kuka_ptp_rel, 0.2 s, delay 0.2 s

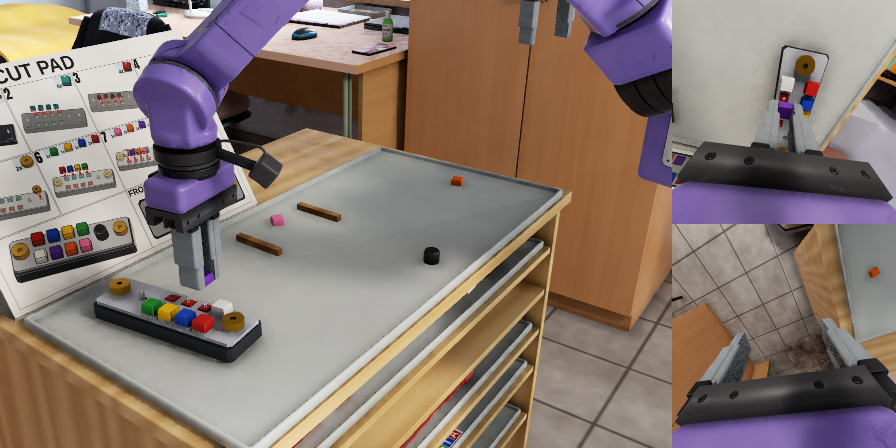R joints 105 42 91 98 60 123 -166, 500 -160 228, 0 0 -100, 0 100 0, 94. L joints 152 37 -39 90 4 -53 -7, 377 620 79, 0 0 -100, -39 92 0, 17. Torso joints 680. Base. Camera -256 939 469, 70 -57 -43, -63 -77 -1

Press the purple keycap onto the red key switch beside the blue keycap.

R: PTP_REL {A1 0.01, A2 0.14, A3 0.03, A4 0.16, A5 0.01, A6 -0.01, A7 0.03}
L: PTP_REL {A1 -1.45, A2 0.93, A3 0.64, A4 -0.34, A5 -0.40, A6 1.40, A7 -0.49}
L: GRIP(0.3)
